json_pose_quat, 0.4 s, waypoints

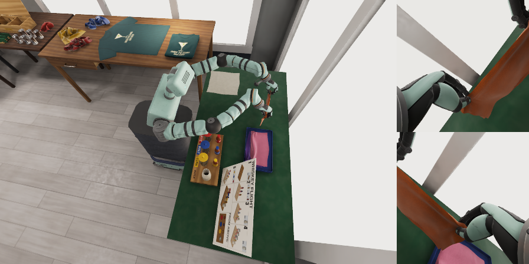R 739 16 157, 10 -1 -100, 98 -17 10, 0, tips 13 38 102, 18 48 105, 4 46 104. L 770 207 158, 10 -1 -99, -98 17 -10, 0, tips 13 -34 102, 17 -46 104, 4 -47 104. Base. Camera 510 -691 1129, -15 46 -87, 98 20 -6
{"right": {"position": [0.739, 0.016, 0.157], "rotation": [0.035, 0.764, 0.644, 0.035], "gripper": 0.000, "thumb": [0.013, 0.038, 0.102], "index": [0.018, 0.048, 0.105], "middle": [0.004, 0.046, 0.104]}, "left": {"position": [0.770, 0.207, 0.158], "rotation": [0.037, -0.643, 0.764, -0.036], "gripper": 0.000, "thumb": [0.013, -0.034, 0.102], "index": [0.017, -0.046, 0.104], "middle": [0.004, -0.047, 0.104]}, "base": [0.000, 0.000, 0.000]}

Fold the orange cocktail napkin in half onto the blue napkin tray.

{"right": {"position": [0.739, 0.021, 0.157], "rotation": [0.038, 0.764, 0.644, 0.033], "thumb": [0.014, 0.047, 0.098], "index": [0.017, 0.039, 0.101], "middle": [0.004, 0.043, 0.103]}, "left": {"position": [0.770, 0.212, 0.157], "rotation": [0.034, -0.643, 0.764, -0.039], "thumb": [0.014, -0.043, 0.099], "index": [0.017, -0.039, 0.102], "middle": [0.004, -0.044, 0.103]}, "base": [0.000, 0.001, 0.000]}
